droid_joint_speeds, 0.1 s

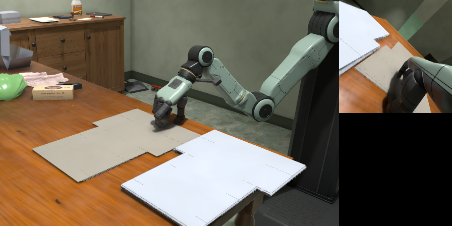R joints 26 37 98 12 -93 -21, 711 -248 777, 10 -11 -99, 99 -3 10, 33, tips 21 20 133, 21 92 134, 8 52 89, -13 48 80. Torso joints 367. Camera 1558 488 1281, -70 -61 -38, -67 74 4

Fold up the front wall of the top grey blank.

[-0.02, 0.02, -0.05, -0.02, 0.03, 0.01, 0.71, 0.000, 0.000, 0.000, 0.000, 0.000, 0.000, 0.000, 0.000, 0.000, 0.000, 0.000, 0.000, 0.000]
